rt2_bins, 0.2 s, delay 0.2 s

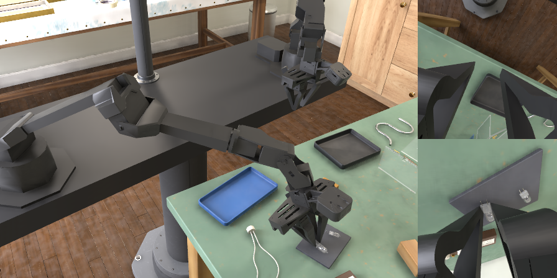R 592 -56 22, 43 15 -89, -3 99 16, 11. L 308 185 115, 3 -4 -100, -10 99 -5, 33. Camera 856 -525 650, -64 48 -60, 60 80 0

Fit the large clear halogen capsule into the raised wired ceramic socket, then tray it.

0 114 134 140 125 126 129 252 128 128 128 128 128 128 125
